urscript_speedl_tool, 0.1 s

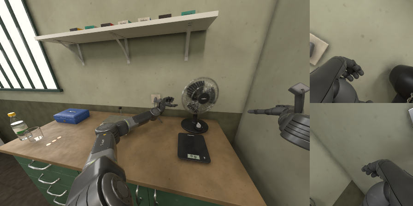R 456 209 391, 0 32 95, 100 -9 3, 96, tips 15 -12 123, 21 106 124, 4 106 125, -13 107 122, -28 104 102. L 140 304 761, 94 13 30, 24 33 -91, 58, tips 15 -10 124, 21 -83 125, 4 -84 125, -12 -84 122, -28 -86 109. Camera 505, -2 37 93, 100 4 0

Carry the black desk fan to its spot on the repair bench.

speedl(in_tool([-0.011, 0.017, 0.007, 0.48, 0.25, -0.08]), a=5) # right
rq_move(0) # right
set_thumb([0.000, 0.000, 0.000]) # right
set_index([0.000, 0.000, 0.000]) # right
set_middle([0.000, 0.000, 0.000]) # right
set_ring([0.000, 0.000, 0.000]) # right
set_little([0.000, 0.000, 0.000]) # right
speedl(in_tool([-0.070, 0.094, 0.106, 0.49, -0.09, -0.34]), a=5) # left
rq_move(100) # left
set_thumb([0.000, 0.000, 0.000]) # left
set_index([0.000, 0.000, 0.000]) # left
set_middle([0.000, 0.000, 0.000]) # left
set_ring([0.000, 0.000, 0.000]) # left
set_little([0.000, 0.000, 0.000]) # left
